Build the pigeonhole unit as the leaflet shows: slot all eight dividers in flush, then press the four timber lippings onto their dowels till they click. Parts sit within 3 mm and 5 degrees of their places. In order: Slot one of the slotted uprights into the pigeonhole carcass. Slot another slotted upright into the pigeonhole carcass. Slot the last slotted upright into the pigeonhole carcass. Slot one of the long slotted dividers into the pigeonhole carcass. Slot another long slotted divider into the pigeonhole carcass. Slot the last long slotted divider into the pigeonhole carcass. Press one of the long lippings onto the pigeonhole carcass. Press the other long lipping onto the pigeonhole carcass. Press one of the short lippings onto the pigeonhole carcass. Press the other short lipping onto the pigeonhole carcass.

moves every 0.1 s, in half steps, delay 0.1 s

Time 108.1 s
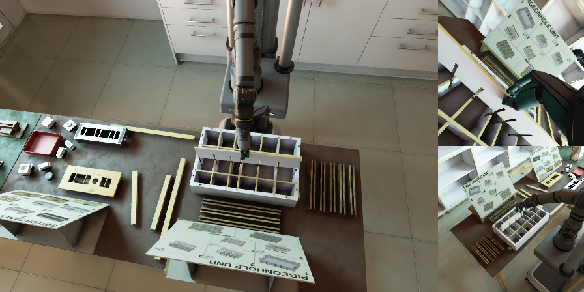C562 R507727363504600495482496402000t513534604i517546605m505546605e510640457

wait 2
R498502500
R498504500502498502500
R498508500504498501500
R498510500
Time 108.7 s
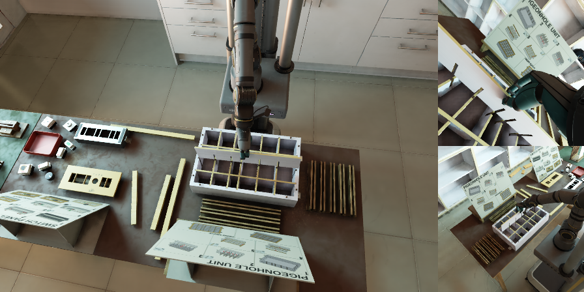C562 R507728363503600496482497402000t513534604i517546605m505546605e510640456

R498512500
R498512500
R500514500
R500514500
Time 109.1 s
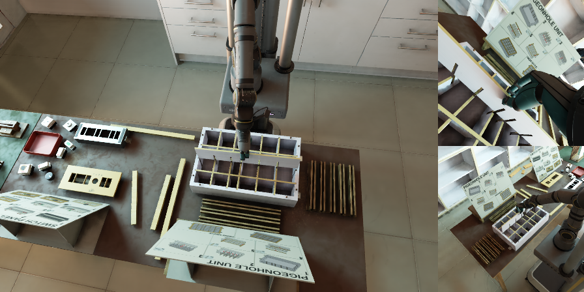C562 R507730363503600498483498401000t513534604i517546605m505546605e510640455

R500514500
R498512498500500502500
R498512498501500504500
R500512498501500506500
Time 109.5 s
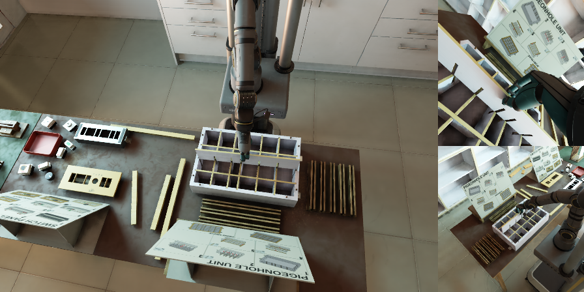C562 R507733363502600498483498401000t513534604i517546605m505546605e510640453

R502512500
R502512500501500504500
R502510498
R502506498500500502500t506534479m499487493
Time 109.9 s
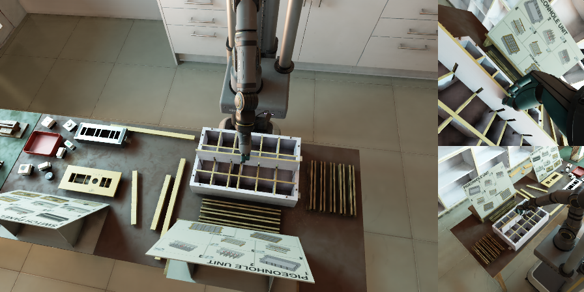C562 R507735363500600498483498401000t513534604i517546605m505546605e511640451

hold
hold
hold
hold
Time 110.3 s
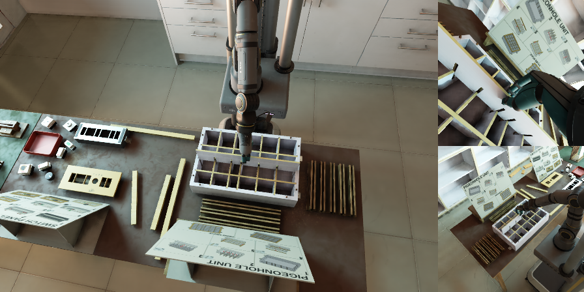C562 R507735363499600498483498401000t514534604i517546605m507546605e511640451

R498516500t506534479m498486492
R498532500
R496544501m499487493
R496546501m502490495
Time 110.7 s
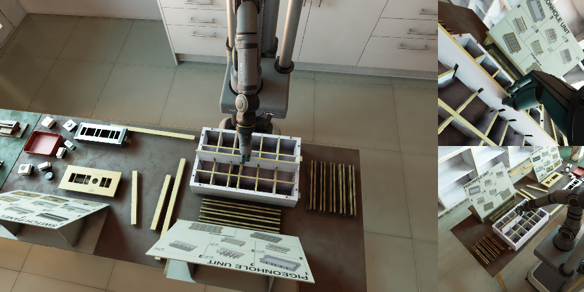C562 R508738363499600498483498401000t513534604i517546605m501546605e511640448

R494546501e496508462
R496550501500500500500m501489494e490504453
R500554500
R502558498
